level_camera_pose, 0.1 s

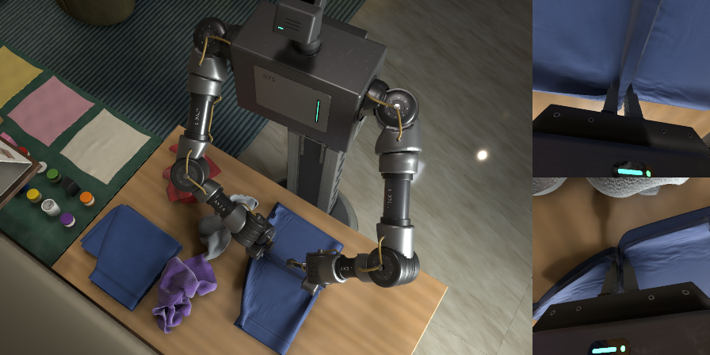R -59 1666 570, 0 100 0, 54 0 84, 9. L 115 1666 454, 0 100 -1, 55 1 84, 11. Base. Camera 2482, -2 89 46, 100 3 0
R485916392500600500554500584009 L529916364500600499555501584011 B500500500

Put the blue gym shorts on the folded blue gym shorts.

R485916392500600500554500584007 L529916363500600500555500584005
